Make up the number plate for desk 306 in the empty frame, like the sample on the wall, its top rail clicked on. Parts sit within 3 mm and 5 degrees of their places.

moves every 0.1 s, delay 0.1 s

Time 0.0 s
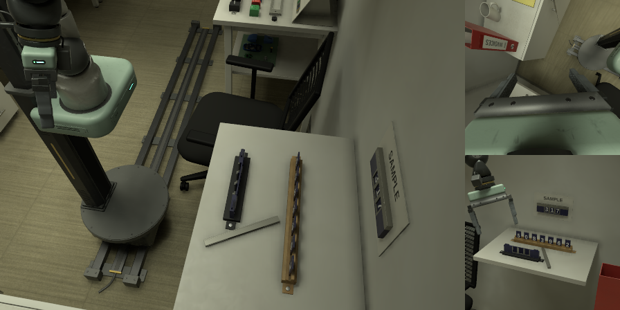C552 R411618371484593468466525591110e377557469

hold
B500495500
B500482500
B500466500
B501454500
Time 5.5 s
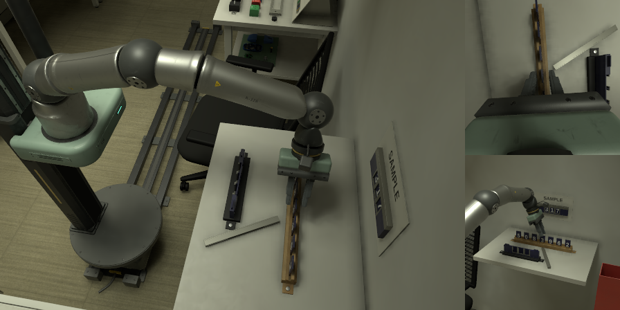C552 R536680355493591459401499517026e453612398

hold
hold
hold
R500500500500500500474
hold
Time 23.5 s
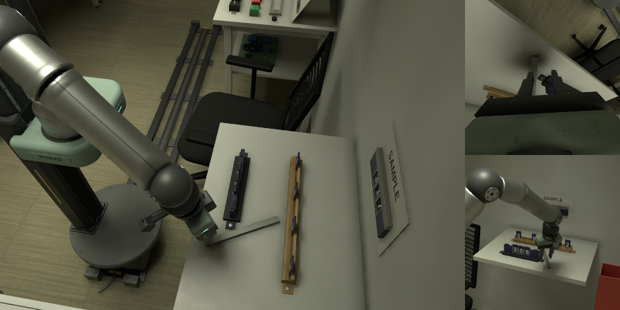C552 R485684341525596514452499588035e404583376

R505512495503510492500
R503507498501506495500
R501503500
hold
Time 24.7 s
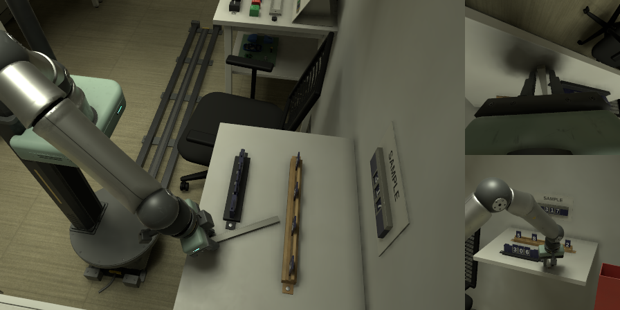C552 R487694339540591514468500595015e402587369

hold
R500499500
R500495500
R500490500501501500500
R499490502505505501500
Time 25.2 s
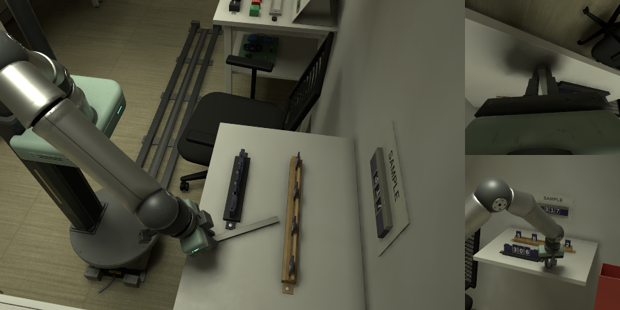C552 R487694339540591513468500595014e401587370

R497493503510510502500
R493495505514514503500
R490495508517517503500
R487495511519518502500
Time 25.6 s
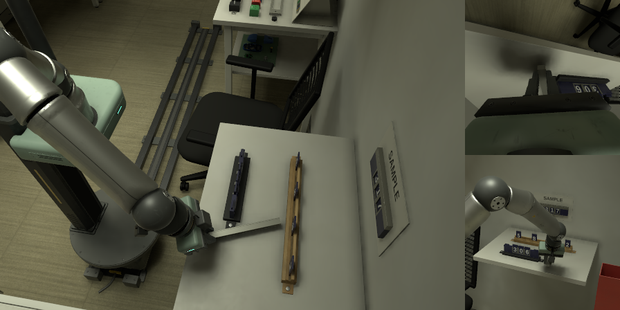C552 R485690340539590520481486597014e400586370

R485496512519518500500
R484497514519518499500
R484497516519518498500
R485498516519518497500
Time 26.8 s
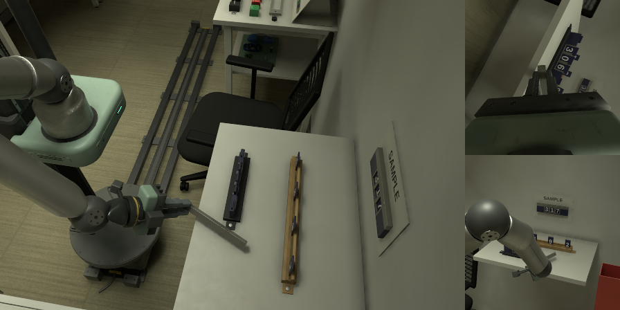C552 R471689359580548534533416542014e365594359

R504502506513518486500e444573475
R505502504512518485500e452579481
R505502504510517485500e468571488
R505503502509517485500e488553491
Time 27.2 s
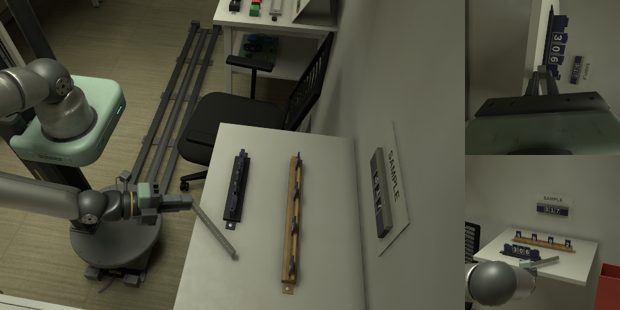C552 R473690362595524517522404516014e343623349

R504503499508516486500e502537492
R502505497505513489500e505527493
R501506498503509493500e503522495
R501508499502505496500
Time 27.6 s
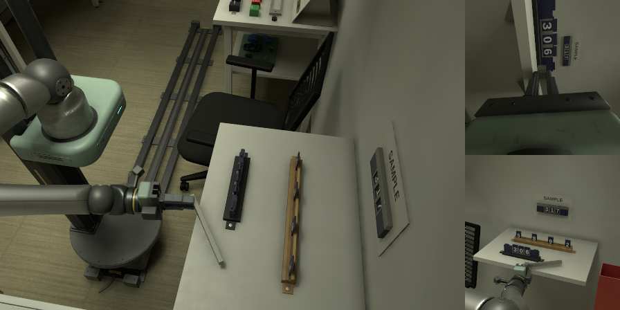C552 R474691362600503496503400502014e341642345

R500509500
hold
R500502500
hold
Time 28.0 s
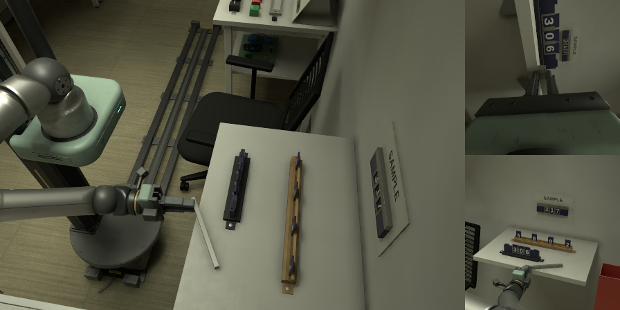C552 R474694362600500492500400500014e341648344

hold
R500500500500500500521
hold
hold
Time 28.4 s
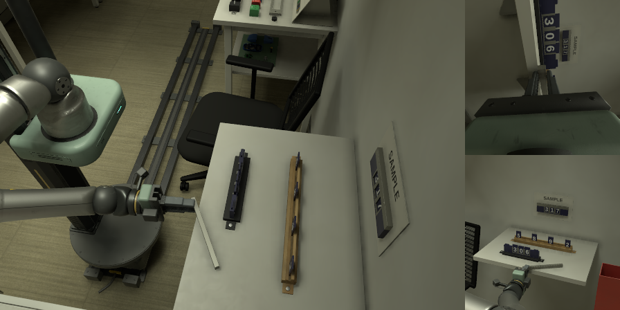C552 R474694362600500492500400500032e341648344

hold
R499500500
R493500501
R486499501
R485499501500497501500e482497508
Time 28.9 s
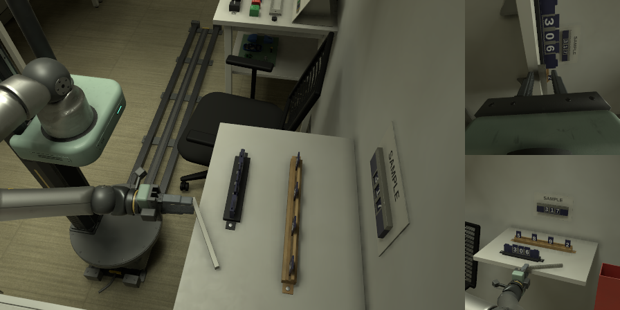C552 R472694362600500492500400500035e340648345

R488499503501494502500e481495508
R493498504502487504500
R497498504502481507500e500472503
R499500503501478510500e527444498
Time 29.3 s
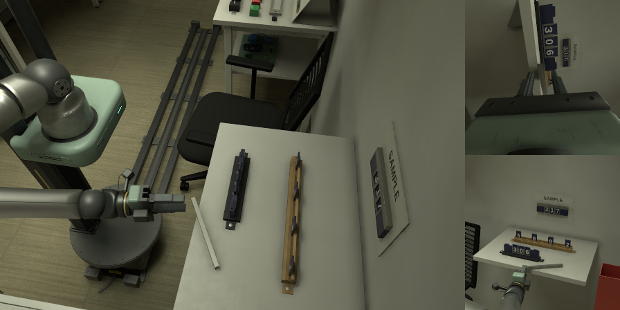C552 R468693363600504506504400498035e333645348

R499499505501476510500
R499498506501474511500
R498496505500470512500
R499495505498466513500
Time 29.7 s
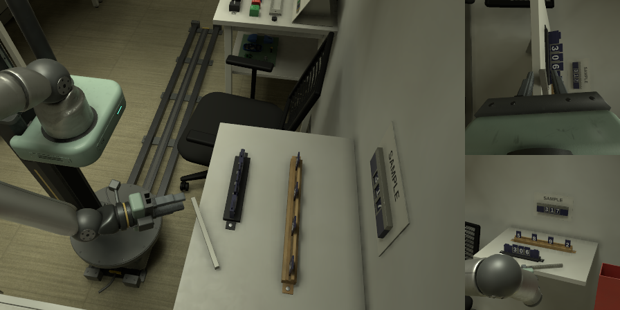C552 R467693365589519542520402502035e350618348

R498494503497464514500
R498494501495464514500
R498494500493464513500e562491509
R499494498491464511500e559498509
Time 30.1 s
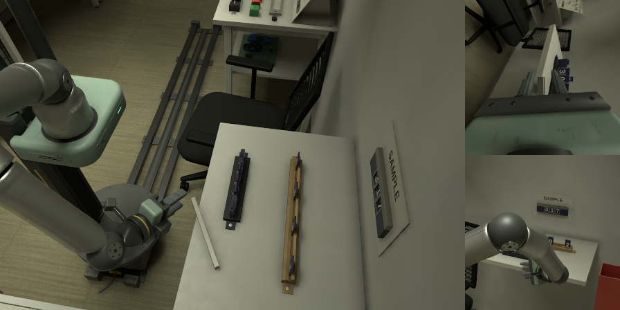C552 R466690366549538578534409524035e379604352

R500494496490464509500
R500494494489464508500
R501495493488464507500
R502495492487464505500
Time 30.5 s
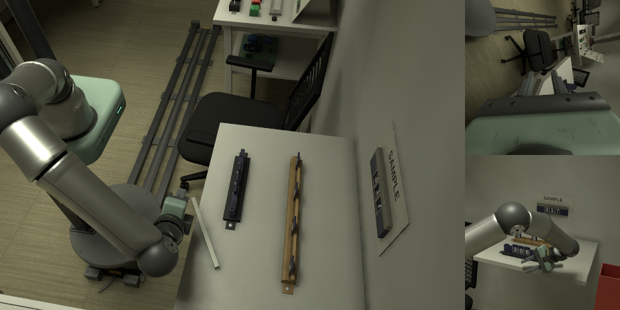C552 R466687363498556583525420555035e402604356

R502495490487463503500
R504496488487463501500
R505497488487464499500
R506497487487464497500
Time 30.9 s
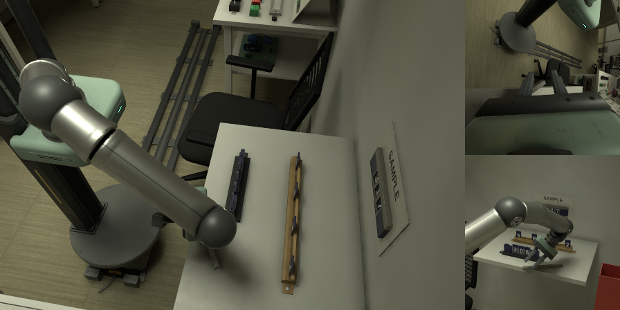C552 R467684358456570556491435575035e419606363

R507498487487463495500
R508499487488463493500
R509500487489464492500e498480516
R510501487490464490500e492479513
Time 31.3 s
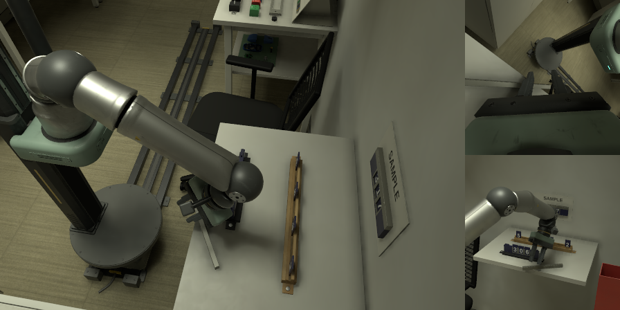C552 R470683352444582512446452569035e426600373

R511502488491464489500
R511502489493465488500
R511504491495465487500
R511506492496465486500
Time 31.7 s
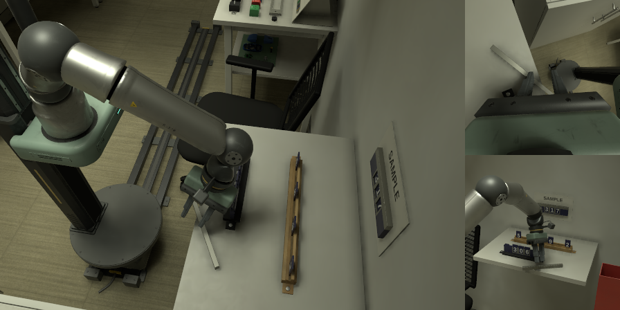C552 R475684346463589475410472534035e421590378

R510506495498466486500
R509507497500468487500e471485499
R507508499501473489500e474491495
R506507500502479491500
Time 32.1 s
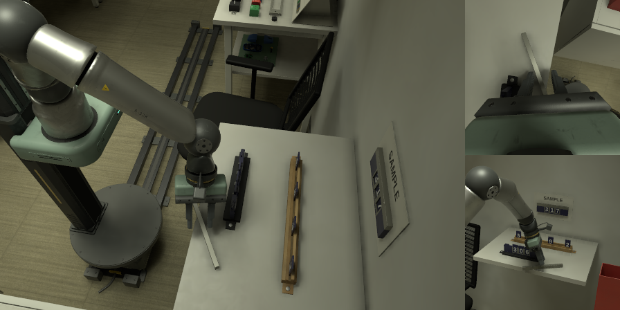C552 R479687344497593462401491485035e409581380

R504505500502486493500
R502502500501491496500
R501501500500496498500
hold
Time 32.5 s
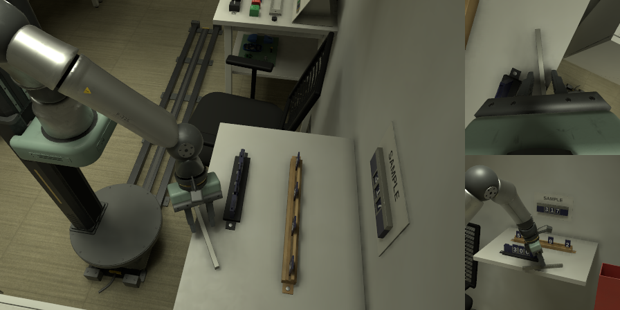C552 R481689345512593465406500466035e403580379

hold
hold
R501505499500499500500
R502511497
R501513497
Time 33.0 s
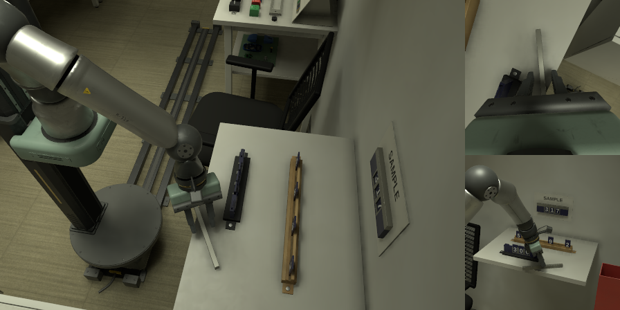C552 R481690344513593465406500465035e403580378

R500512499
R500507500
hold
hold
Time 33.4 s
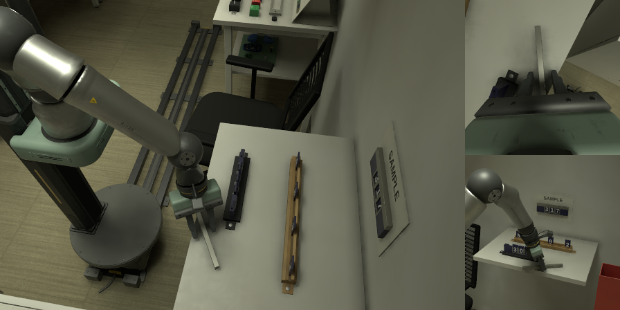C552 R481695343513593465406500465035e405582377

R500500501500500500464
hold
R500500500
hold
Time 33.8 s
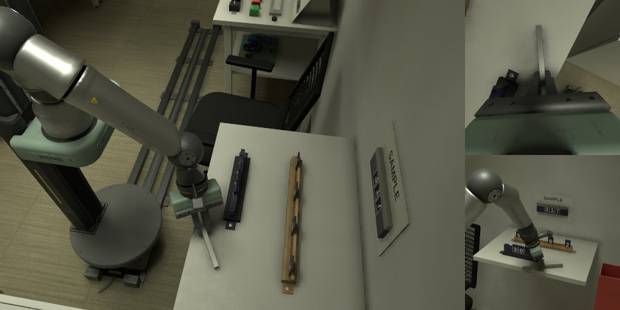C552 R481695344513593465406500465010e405582377

R500499500
R500494500
R499488501
R497484506500501500500
R496483513500503500500
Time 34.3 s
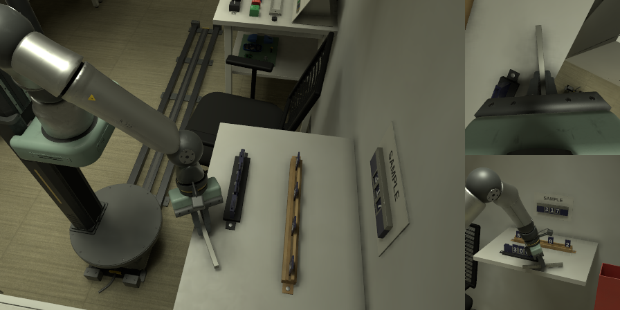C552 R481692344513593465406500465010e404581378

R497481523500509500500
R500480531500515501500
R509480537500518501500
R519481539500519500500e519498515
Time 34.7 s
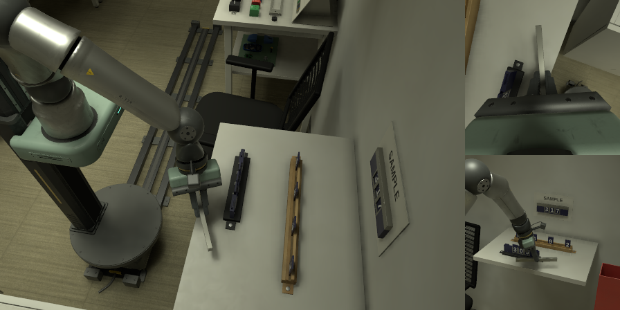C552 R480684353508593463403500478010e403575386

R528485538500519500500
R533489533500518500500
R533495526500514500500
R528499518500510500500
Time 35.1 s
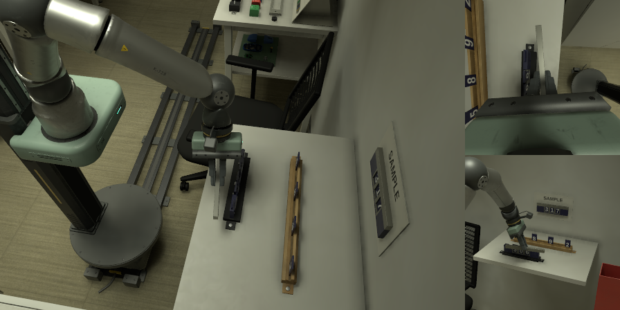C552 R491677369498593462400500506010e415577391

R521502511500506500500
R513504507
R506503503
hold
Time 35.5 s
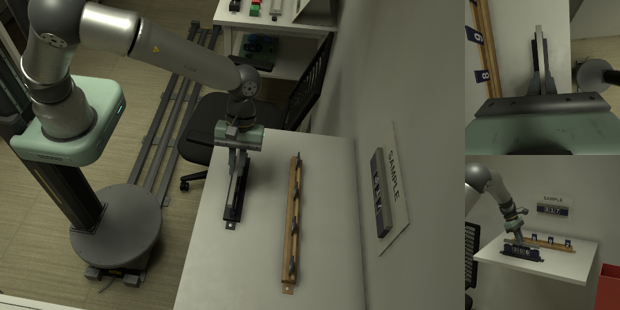C552 R501677375493593463401500517010e424582392

hold
hold
R500501500
hold
R500502500
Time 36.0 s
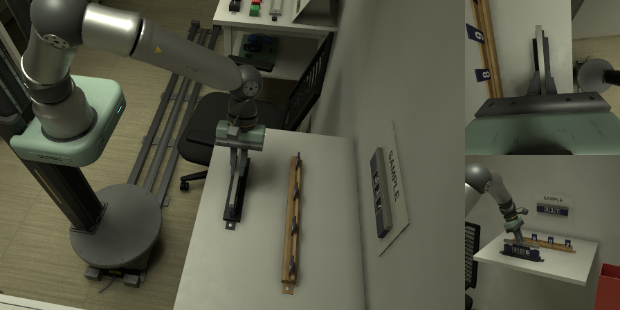C552 R501678375494593463401500516010e425582392

R500504500
R500506500
R500506500
R500505500
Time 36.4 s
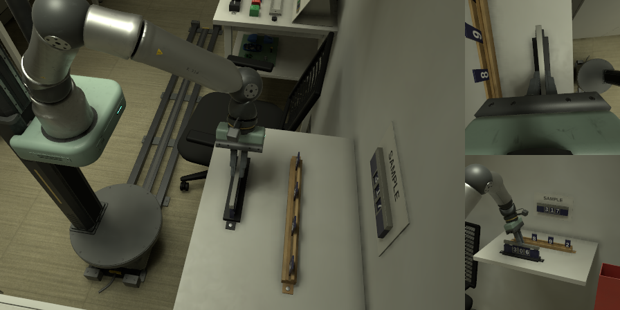C552 R501679375494593463401500516010e425583392

R500505500
R500506501
R500506501
R500506500
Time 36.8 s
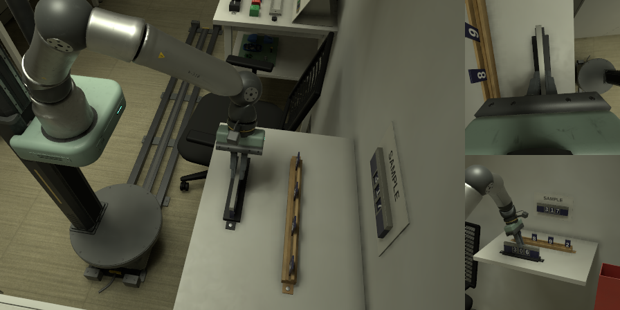C552 R501682375494593463401500516010e426584392

R500509500
R500511500
R499513500
R499515500
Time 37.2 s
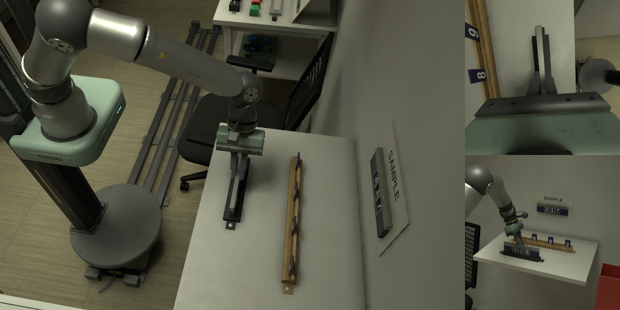C552 R502682375494592462401500516010e426584392

R501501500
R500501500
hold
hold
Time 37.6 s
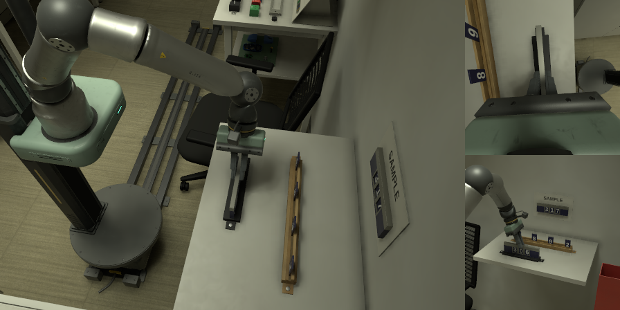C552 R502682375494592462401500516010e426584392

hold
hold
R500499501
R500498501
hold
hold
R500500500500500500500
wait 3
R500500500500500500528
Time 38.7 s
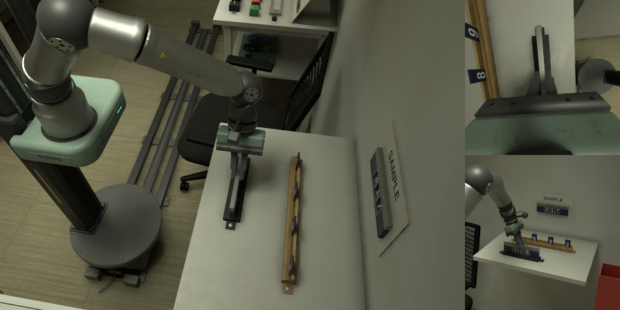C552 R502682375494592462401500516010e426584392

hold
hold
hold
R500497500
R499488501501500500500
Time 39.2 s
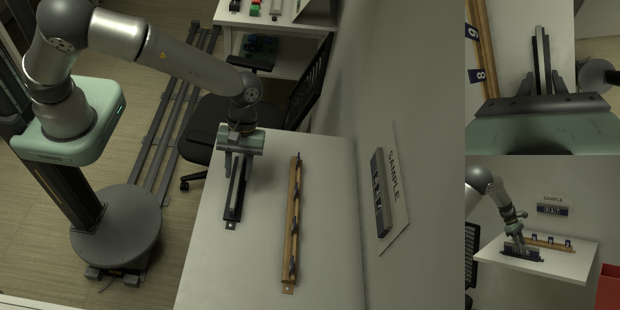C552 R502682375494592462401500516038e426584392

R498478502
R496469503
R490468507500500500540
R479473515500500500540
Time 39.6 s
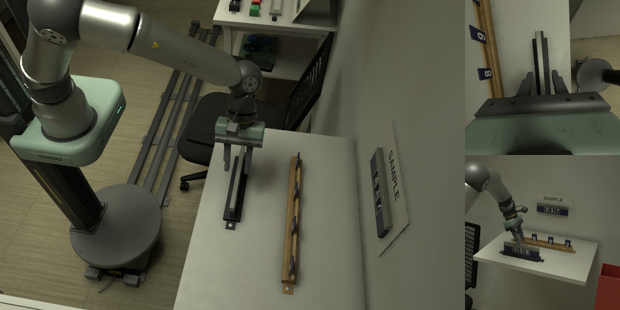C552 R501673376494593463401500516038e423580394

R469481522500500500527
R462485527
R461487528
R464489526e469481524
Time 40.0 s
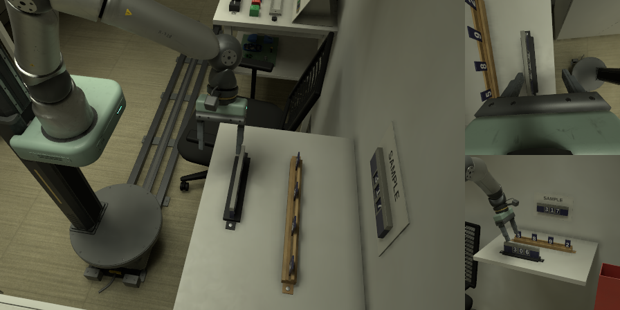C552 R488664385494593463401500516079e410569403

R471491521
R480494514
R489497509
R496499503
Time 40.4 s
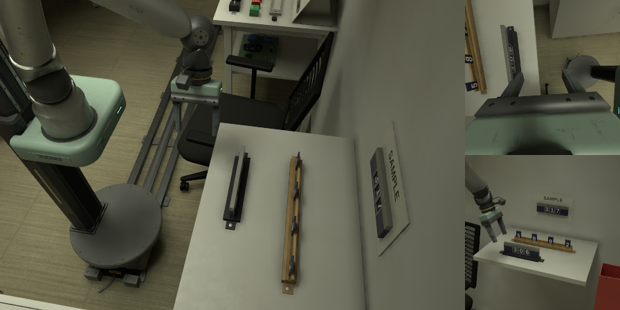C552 R475659394494593463401500516079e399563413

hold
R500500500
hold
hold
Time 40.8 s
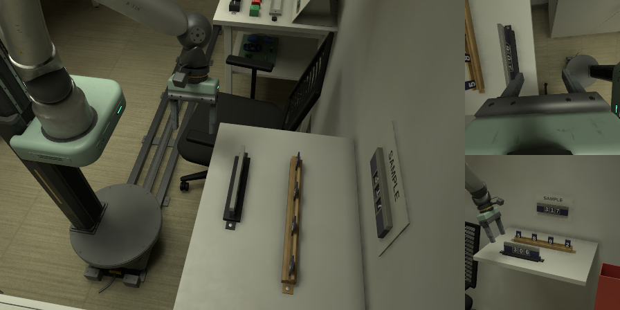C552 R474659395494593463401500516079e398562414

hold
hold
hold
hold
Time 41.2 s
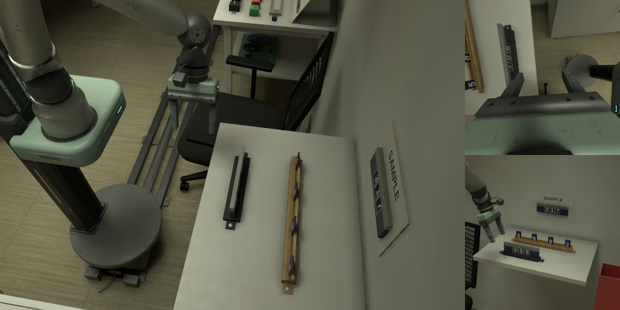C552 R474659395494593463401500516079e398562414

hold
hold
hold
hold
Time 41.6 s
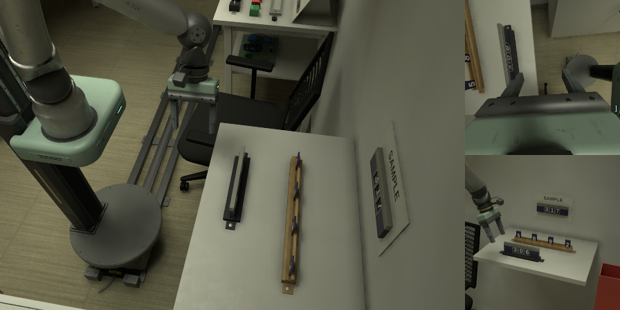C552 R474659395494593463401500516079e398562414

done
